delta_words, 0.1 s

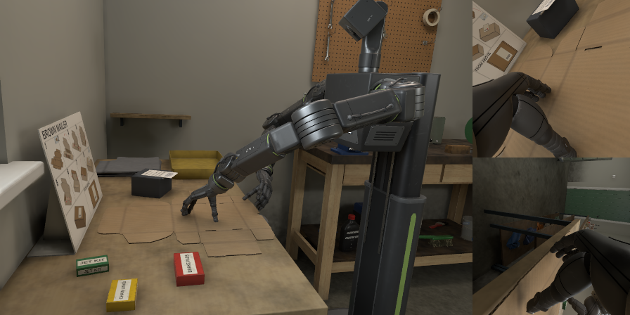R 78 401 1134, -64 68 -36, 54 6 -84, 75, tips 12 -4 105, 18 83 105, 3 83 105, -10 83 102, -23 84 88. L -85 407 1008, -5 100 3, 91 5 -41, 81, tips 11 10 103, 18 -89 104, 3 -90 105, -11 -90 102, -24 -88 86. Base. Camera 1221, 1 21 98, 100 -5 0

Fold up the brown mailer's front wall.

R right 26 down 4 tipnear 1 ccw 1 tipleft 1 close 1t500500500m500500500r500500500l500500500 L right 1 down 10 near 1 tipaway 1 tipleft 1t505500500m500500500 B500500500
